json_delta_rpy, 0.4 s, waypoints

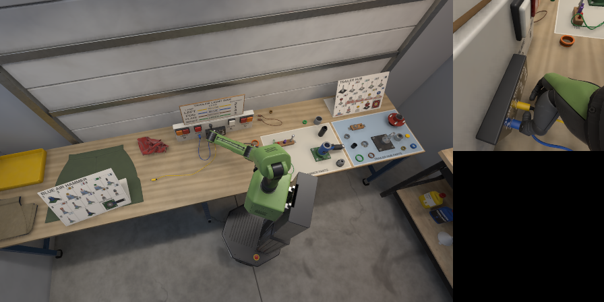R 490 -457 41, 55 -21 -81, -79 -43 -43, 16, tips 17 25 107, 17 69 108, 6 43 74, -10 40 66. Base. Camera 115 382 1600, 14 -44 -89, -95 -32 0

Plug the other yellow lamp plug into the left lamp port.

{"arm": {"position": {"x": -34.3, "y": 28.8, "z": 25.5}, "rotation": {"roll": -2.3, "pitch": -0.8, "yaw": 6.6}, "thumb": {"thumb_x": -0.1, "thumb_y": -0.4, "thumb_z": -0.1}, "index": {"index_x": 0.2, "index_y": 0.7, "index_z": -0.3}, "middle": {"middle_x": 0.0, "middle_y": 0.2, "middle_z": -0.8}, "ring": {"ring_x": 0.0, "ring_y": 0.4, "ring_z": -0.7}}}
